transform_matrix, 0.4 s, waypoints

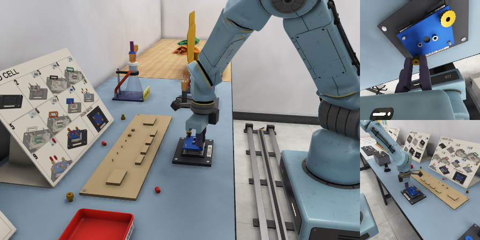R 428 -14 60, 0 0 -100, -26 -97 0, 15. Base. Camera 382 765 459, 13 -91 -40, -99 -14 1
matrix: 0.967 -0.257 0.003 0.428 -0.257 -0.967 -0.002 -0.014 0.003 0.001 -1.000 0.060; gripper: 0.015
base: 0.000 0.000 0.000

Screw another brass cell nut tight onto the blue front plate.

matrix: 0.725 -0.689 0.001 0.425 -0.689 -0.725 -0.008 -0.011 0.007 0.005 -1.000 0.059; gripper: 0.005
